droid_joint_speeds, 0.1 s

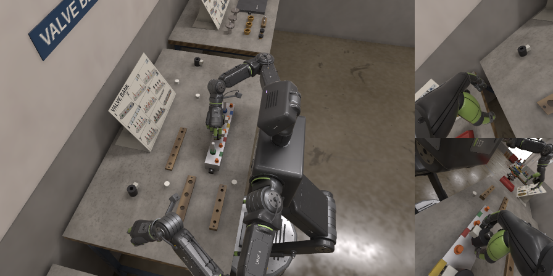R joints 77 77 -76 132 117 -67 -50, 283 -193 94, -1 2 -100, -16 99 2, 45, tips 13 16 124, 24 75 125, 6 76 125, -10 43 57, -22 41 51. L joints 124 90 -106 122 80 -74 32, 410 384 181, 0 1 -100, -100 1 0, 60, tips 15 -9 124, 24 -85 125, 6 -84 125, -10 -40 66, -22 -39 60. Torso joints 350. Base. Camera 120 680 1212, 15 -59 -80, -97 -23 -1

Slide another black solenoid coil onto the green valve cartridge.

[0.23, 0.02, 0.23, -0.02, 0.25, -0.25, 0.22, 0.43, 0.000, 0.000, 0.000, 0.000, 0.000, 0.000, 0.010, -0.014, 0.000, 0.000, 0.005, 0.027, 0.010, -0.013, 0.038, -0.39, -0.84, -0.14, -0.15, -0.40, 0.37, 0.84, 0.37, 0.000, 0.000, 0.000, 0.000, 0.000, 0.000, 0.000, 0.000, 0.000, 0.000, 0.000, 0.000, 0.000, 0.000, 0.000, 0.000, 0.000, 0.000, 0.00]
